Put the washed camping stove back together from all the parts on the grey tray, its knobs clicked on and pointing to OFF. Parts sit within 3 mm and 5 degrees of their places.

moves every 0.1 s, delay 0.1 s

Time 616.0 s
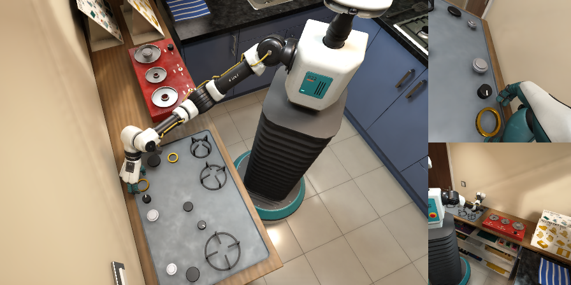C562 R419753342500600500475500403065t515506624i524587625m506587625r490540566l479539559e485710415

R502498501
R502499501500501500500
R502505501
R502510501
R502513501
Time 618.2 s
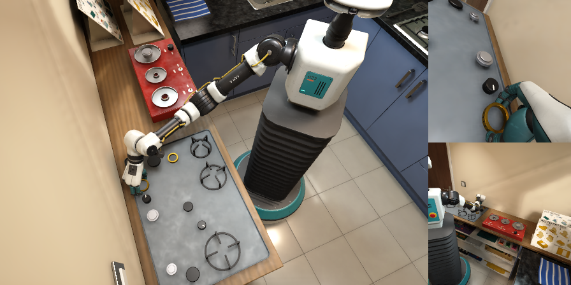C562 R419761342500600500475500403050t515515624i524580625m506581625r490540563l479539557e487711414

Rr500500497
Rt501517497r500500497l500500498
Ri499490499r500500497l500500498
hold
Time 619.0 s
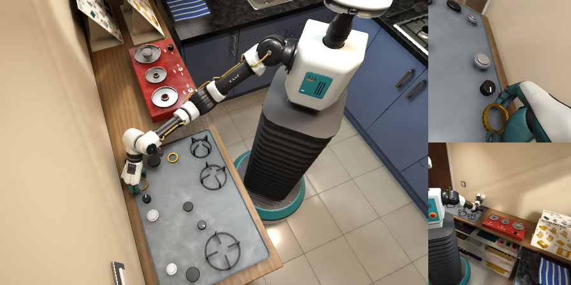C562 R418756342500600500473500404050t515515624i524580625m506580625r490541558l479541552e486711415

R495451507500515500500
R494453507500517501500
R495460506500515500500r500501499
R496468505500512500500
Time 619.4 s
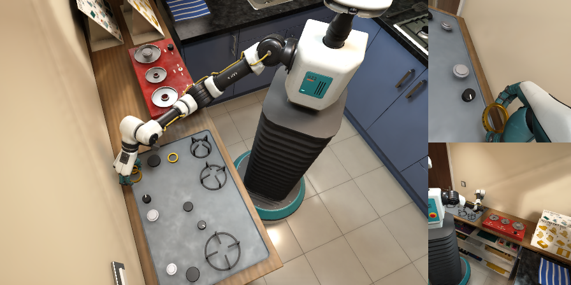C562 R416738345500600500453500412050t515515624i524580625m506580625r490542557l478542552e483708420

R497479504500508500500
R500489502
hold
hold
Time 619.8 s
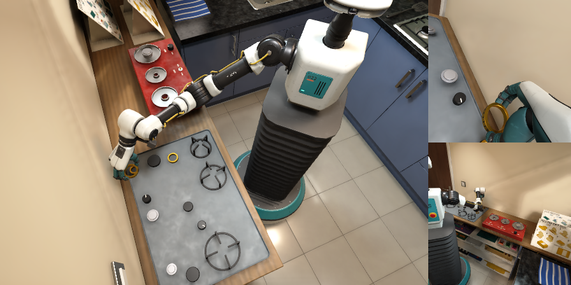C562 R414731346500600500445500417050t515515624i524580625m506580625r490542556l478542551e481706421

hold
B499499498
B494496490
B488492480
B482489469
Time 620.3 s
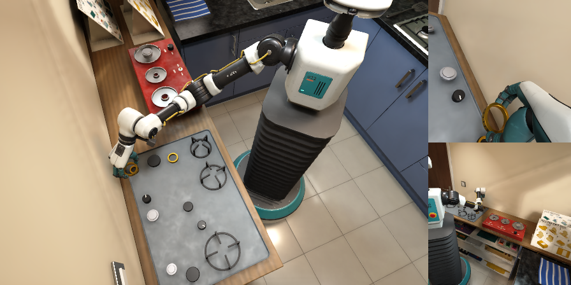C562 R413731350500600500443501418050t515515624i524580625m506580625r490542556l478542551e481706423

B476486460
B471482451
B467480444
B464479439
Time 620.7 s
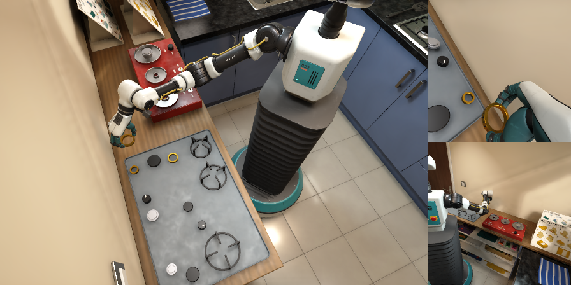C562 R405731387500600500433500425050t515515624i524580625m506580625r490542556l478542551e481706448

R502498499 B461477435
B461477433
B461477434
B462478436
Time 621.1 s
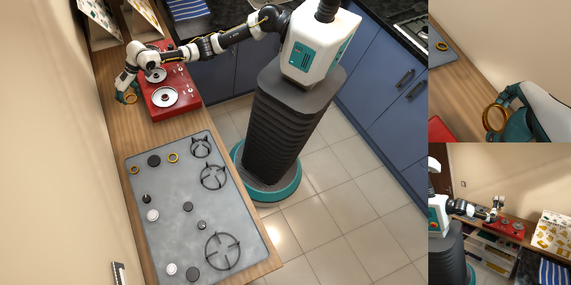C562 R401731443500600500420500440050t515515624i524580625m506580625r490542556l478542551e488706486

B464479440
B468481445
B472483452
B477486461
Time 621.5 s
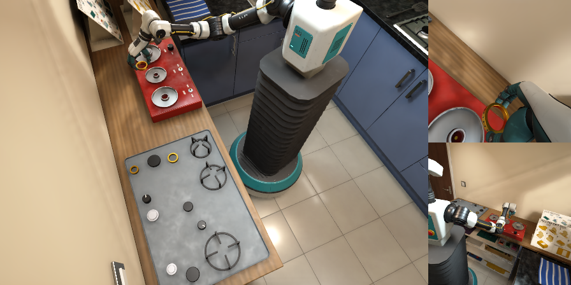C562 R408731493500600500411500455050t515515624i524580625m506580625r490542556l478542551e501706521

B484490471
B490493481
B495497491
hold
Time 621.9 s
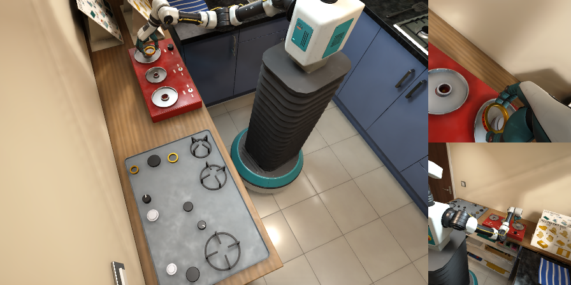C562 R413731515500600500408500462050t515515624i524580625m506580625r490542556l478542551e510706538

hold
hold
Rt502518497r500501499
hold
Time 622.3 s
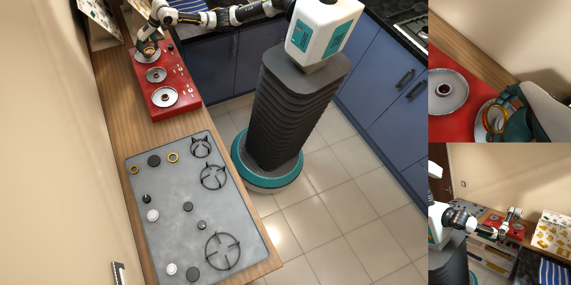C562 R413731514500600500408500462050t515515624i524580625m506580625r490542556l478542551e510706539

hold
hold
hold
R497497506
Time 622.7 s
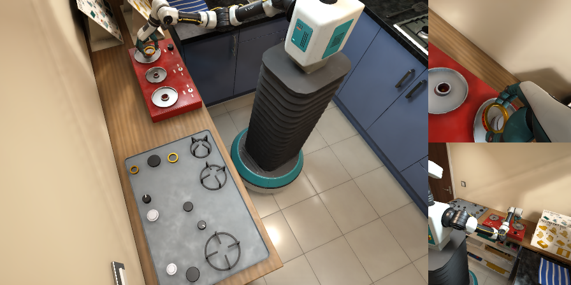C562 R413731515500600500408500462050t516515624i524580625m506580625r490543556l478542551e510706539

R491497514
R487499520
R486502521
R490505516
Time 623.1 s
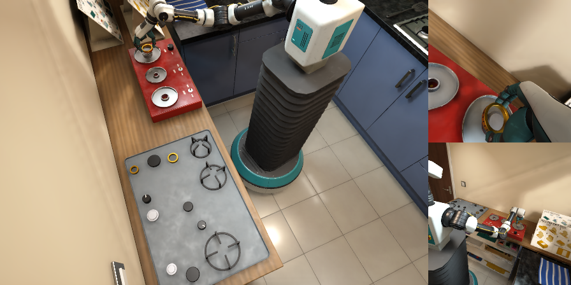C562 R408732521501600500408500462050t516515624i524580625m506580625r490543556l478542551e508703538

R496506508
R500503503
hold
hold
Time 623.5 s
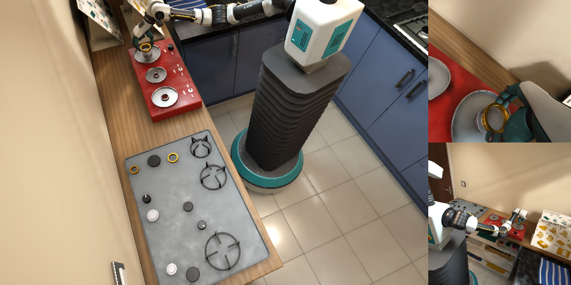C562 R406734524500600500408500461050t516515624i524580625m506580625r490543556l478542551e506701537

hold
R502502499
R502506499
R502507499
R502505499
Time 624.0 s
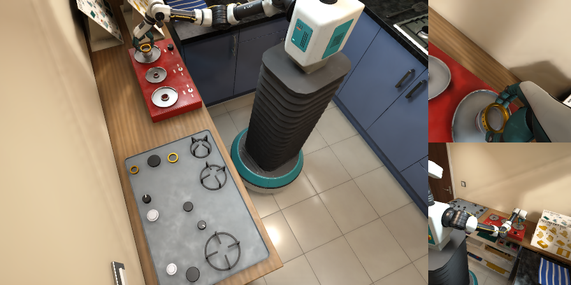C562 R406736524500600500408500462050t516515624i524580625m506580625r490543556l478542551e506702536

R502504499
R503504500
R503502500
hold
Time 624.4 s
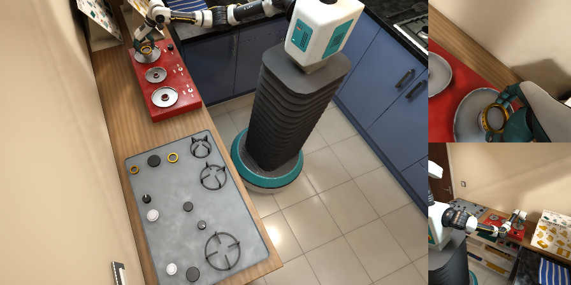C562 R406739524500600500408500462050t516515624i524580625m506580625r490543556l478542551e507703536

hold
Rt500513498i499492499m500494499
Rt500505500i500497500m500498500
Rt500499500i500501500m500501500
Rt500497500i500503500m500503500
Rt500495500i500505500m500505500
Rt500494500i500505500m500505500r500498504l500499502
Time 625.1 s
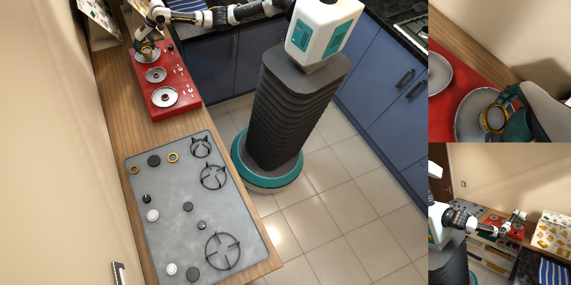C562 R406739524500600500408500462055t516512624i524582625m506582625r490543556l478542551e507703536

Rt499496500i500503500m500502500l500498505
Rt499499500r500498507l500499504
R501496499
R501489499500501500500i500499500r500500504l500500502
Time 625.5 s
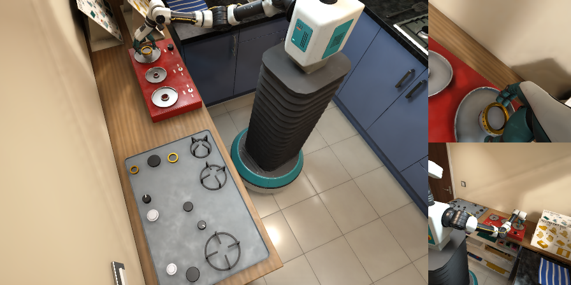C562 R406739524500600500408500462063t515508624i524586625m506586625r490540562l478540556e507703536

R501482499t500505500i500495500m500495500r500500504l501499504
R501479498500503500500
R501481497500505500500t500505500i500495500m500495500
R501488497t500504500i500496500m500496500
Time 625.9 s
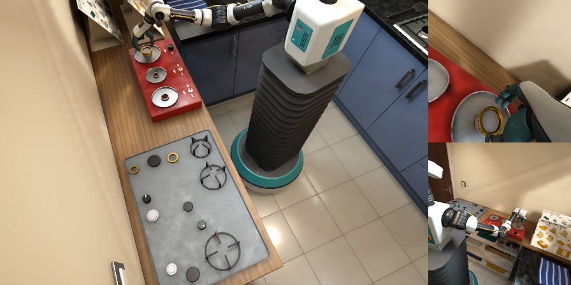C562 R406733524500600500406500465054t515512624i524581625m506581625r490540566l479539559e506702536

Rt500504500i500498500m500498500r500500499
Rt500502500i500498500m500498500
Rt500505499i500496499m500497499l500500499
Rt499500500i500499500m500499500l500500501
Rt500499500l500500501 B503504505
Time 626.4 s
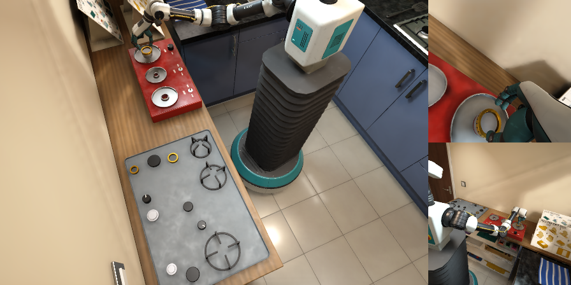C562 R405731523501600500406500467046t515517624i524577625m506577625r490540566l479539559e505701535

Rr500500501 B509510515
B516518526
Rl500500499 B521525536
B526532546
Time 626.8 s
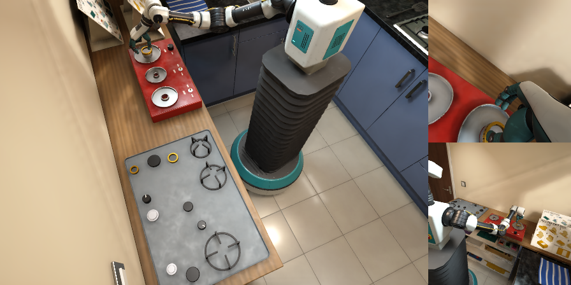C562 R403731512500600499407500463047t515516624i524578625m506577625r490540566l479539560e502701527

B531538554
B536544562
B538548567
B540551573
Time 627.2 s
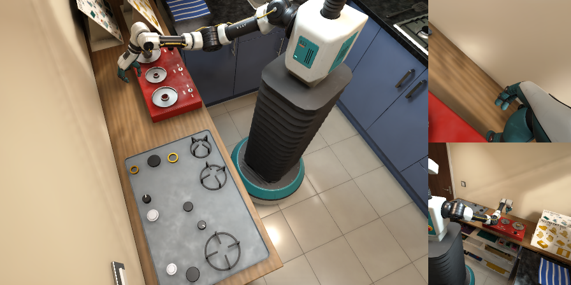C562 R397731460501600500414500449047t515516624i524578625m506577625r490540566l478539559e493701491

B542553576
B543555577
B543555577
B542554576
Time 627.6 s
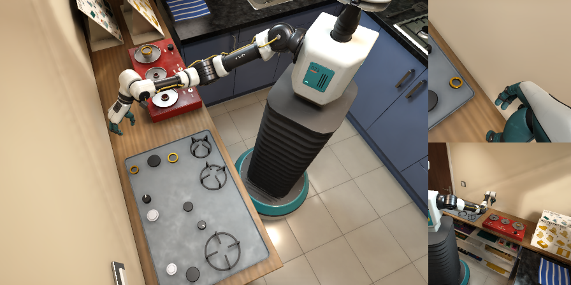C562 R403731386501600500428501431047t515516624i524578625m506577625r490540566l478539559e490701438

B541552574
B538548569
B535544563
B531539556
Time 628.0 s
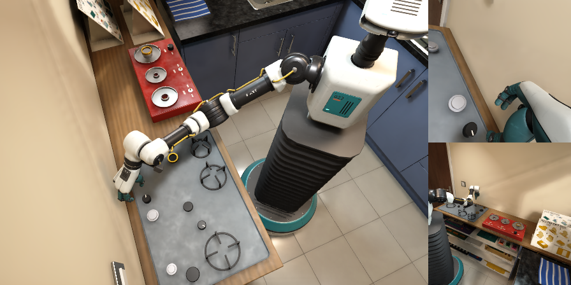C562 R425731317500600500444501417047t515516624i524578625m506577625r490540566l478539559e498701388

B527533547
B522526537
B516519528
B509511517
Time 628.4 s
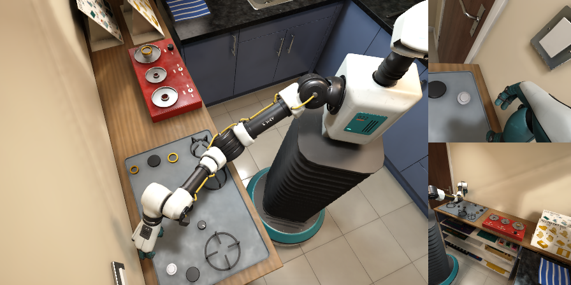C562 R448731275500600501457501410047t515516624i524578625m506577625r490540566l478539559e510701356

hold
hold
hold
hold
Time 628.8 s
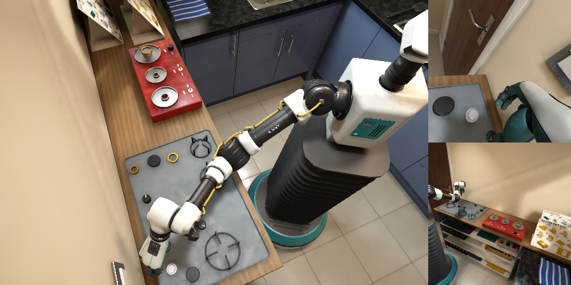C562 R453731268500600500460501408047t515516624i524578625m506577625r490540566l478539559e513701349

hold
hold
hold
hold
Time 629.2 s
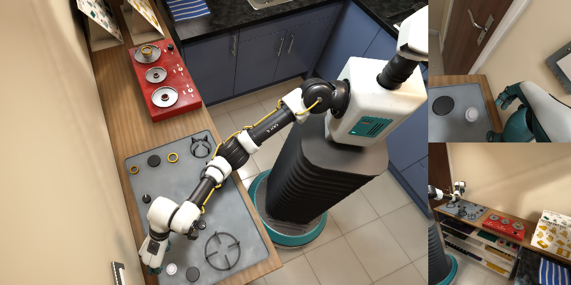C562 R453731267501600500460500408047t515516624i524578625m506577625r490540566l478539559e513701349

hold
hold
R502499501
R504505497500502500500
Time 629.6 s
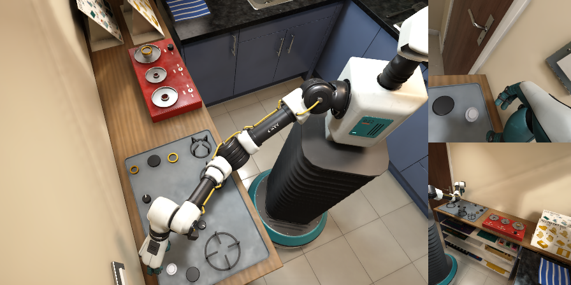C562 R453731268501600500460500408047t515516624i524578625m506577625r490540566l478539559e513701349

R506513493500505500500
R508524490500508500500
R508531488500510500500
R508531488500510501500
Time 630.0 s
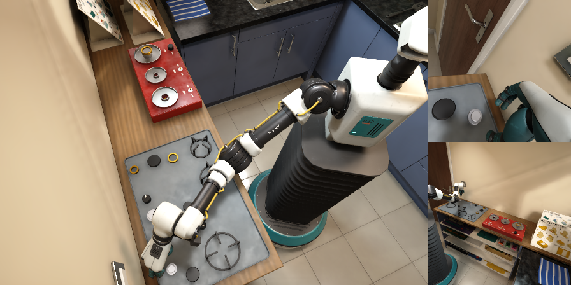C562 R455737265501600500454501411047t515516624i524578625m506577625r490540566l478539559e516704346

R507527491500508501500
R505520495500505501500
R502512499
R502505500
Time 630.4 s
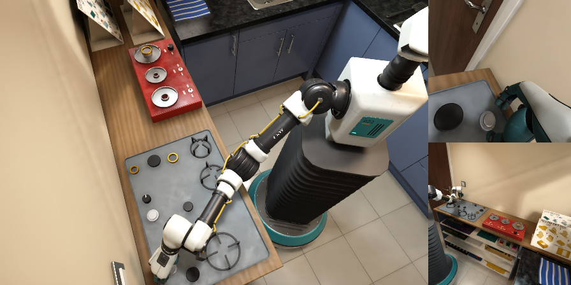C562 R457750261501600500444501417047t515516624i524578625m506577625r490540566l478539559e522708341

hold
hold
hold
R501504502
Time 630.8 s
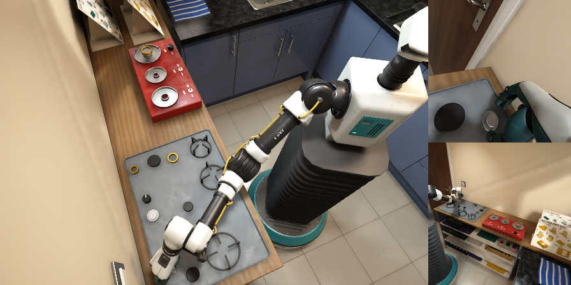C562 R457752260500600500444500417047t515516624i524578625m506577625r490540566l478539559e523708341

R500510502500501500500
R501512501
R502510500
R502508501
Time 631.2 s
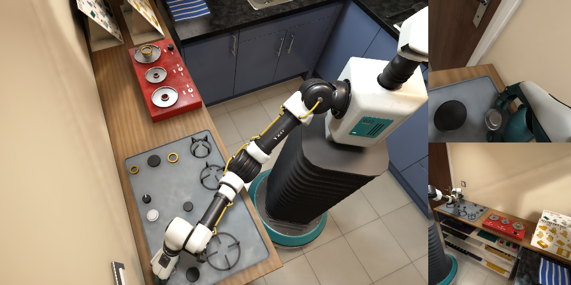C562 R457756260500600501443501418047t515516624i524578625m506577625r490540566l478539559e524709340

R501506502
hold
hold
hold
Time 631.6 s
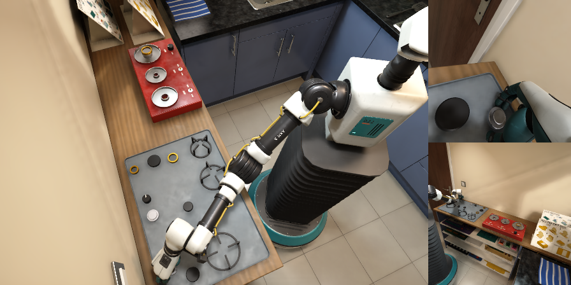C562 R457759261500600500443501418047t515516624i524578625m506577625r490540566l478539559e524709340

Rt500505500i500495500m500495500
R502498501
Rt500505500i500495500m500495500
Rt500504500i500495500m500495500
Rt500504500i500495500m500495500
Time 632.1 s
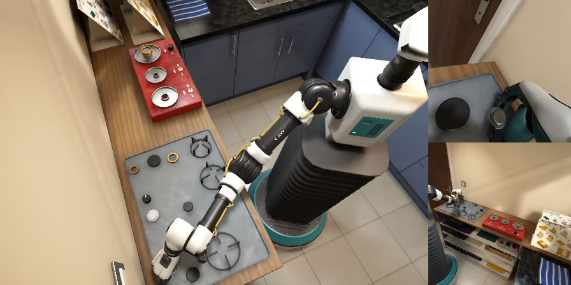C562 R457759261500600500443501418036t515521624i524572625m506572625r490540566l478539559e524709340

Rt500499500i500495500m500499500
Rt500504499i500498499m500499499r500500499
Rt501512498i499496499m500496498r500500497l501500498
Rt502519496i499494498m500493497
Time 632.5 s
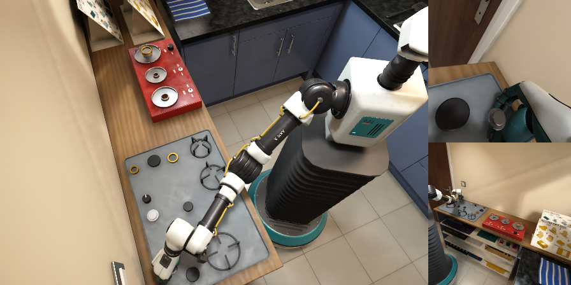C562 R457759261500600500443501418034t515520624i524569625m506570625r490540566l478539559e524709340

Ri499493498m500492498r500500497l501501497
Rt501517496i499491498m500491498r500500497
Rr500500497l500500498
Rr500500497l500500498
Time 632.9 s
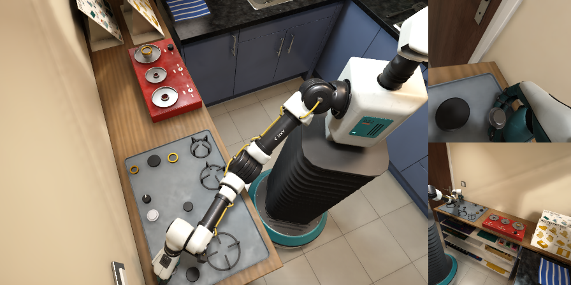C562 R457759261500600500443501418032t515523624i524570625m507570625r490540562l479540556e524709340

Rr500500497l500500498
hold
R501493502t502517496r500501497l500501498
R501483502
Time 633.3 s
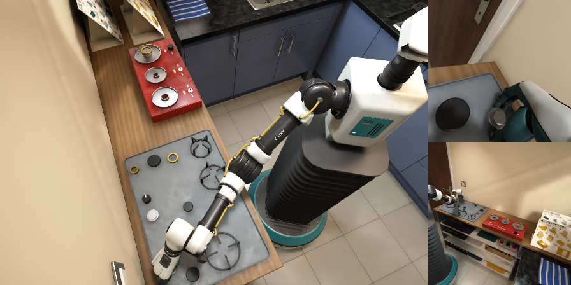C562 R457759261500600501443501418032t515523624i524569625m507570625r490540559l479540554e524709340

R502474509499504500500
R504469520500509500500r499501499l500501499
R505469530500513500500
R505470534500515500500
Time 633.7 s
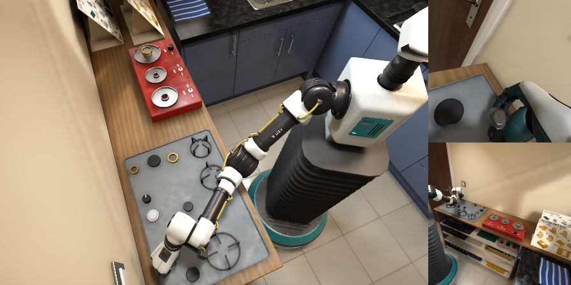C562 R457749266500600500436500423032t515523624i524569625m507570625r490541557l478541552e522711346

R506474535500516499500r500502499l500500499
R506476535500516499500
R506478533500516500500
R505481531501515500500
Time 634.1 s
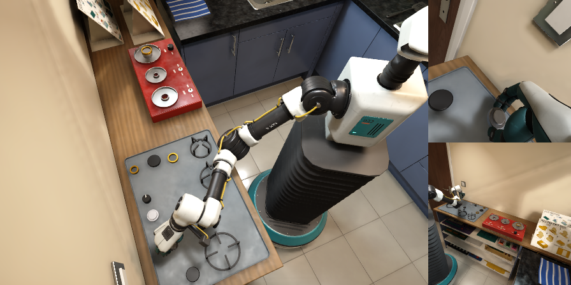C562 R459739280500600499420500440032t515523624i524569625m507570625r490543556l478542551e516712363

R504484527501513499500
R504487522500510499500
R503491514500506500500
R502495506501503500500
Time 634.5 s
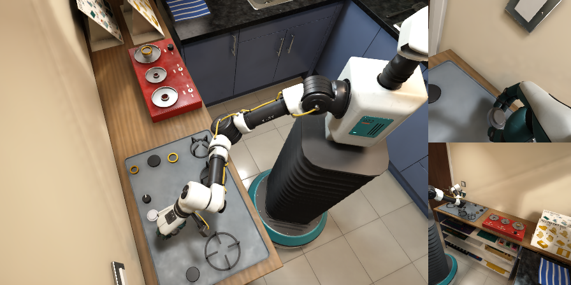C562 R461733291500600500411500454032t515523624i524569625m507570625r490543556l478542551e509705376

hold
hold
R501498500
hold
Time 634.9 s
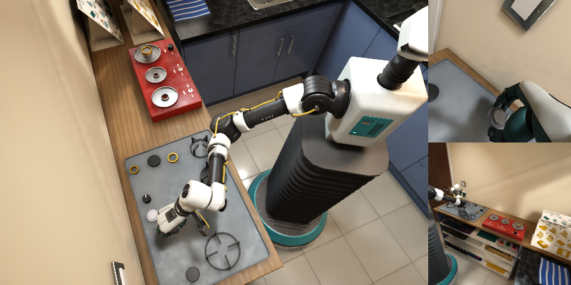C562 R461733291500600500410500456032t515523624i524569625m507570625r490543556l478542551e508704377

hold
B500499498
B499496490
B497491479
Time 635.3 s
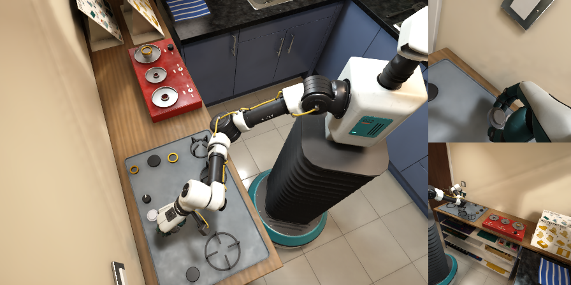C562 R460732292500600500410500456032t515523624i524569625m507570625r490543556l478542551e508704378

B494486468
B492482457
B491478447
R502498502499500500500 B490474439
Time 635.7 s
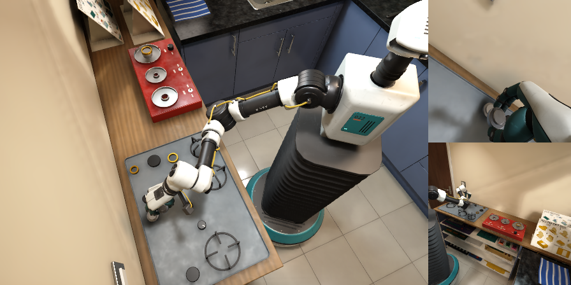C562 R447733314500600501406501466032t515523624i524569625m507570625r490543556l478542551e504704391

B488471433
B487469427
B486468423
B486467422
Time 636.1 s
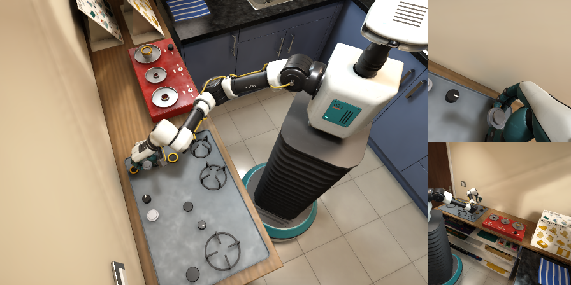C562 R427733359501600500401501486032t515523624i524569625m507570625r490543556l478542551e499704422

B485467420
R502497500 B485467420
B486468424
B487469427
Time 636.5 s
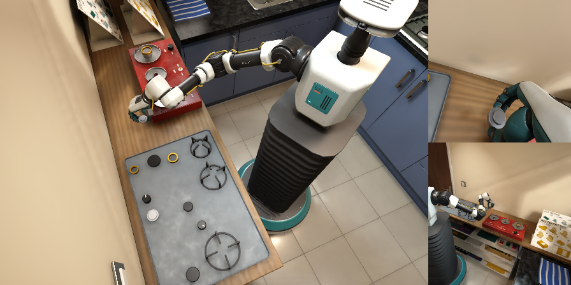C562 R417733415501600500400501510032t515523624i524569625m507570625r490543556l478542551e502704459

B488473434
B490476441
B492479450
B493482458
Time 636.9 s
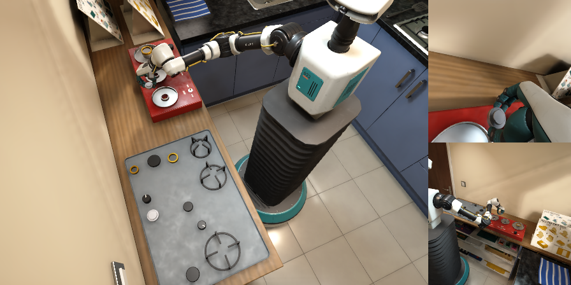C562 R419733461500600499404500528032t515523624i524569625m507570625r490543556l478542551e511704489

B495487469
B497492480
R500498498501500500500
hold
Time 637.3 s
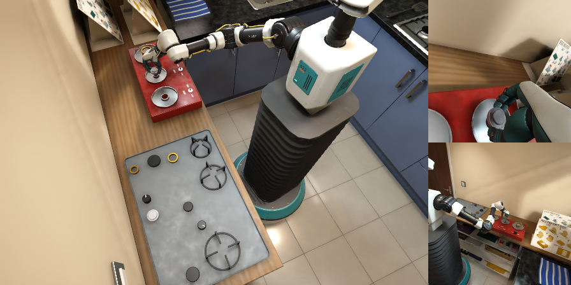C562 R423733481500600499407500536032t515523624i524569625m507570625r490543556l478542551e518704503

hold
hold
hold
hold
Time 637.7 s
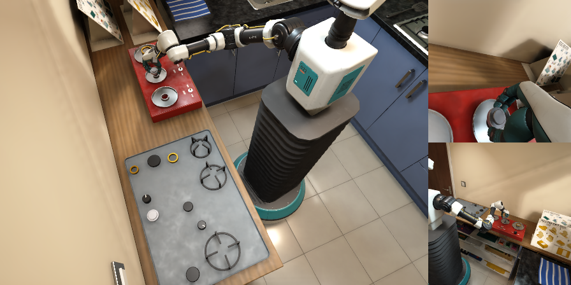C562 R422732479500600500407500536032t515523624i524569625m507570625r490543556l478542551e518704503

hold
hold
hold
R500498502500502500500
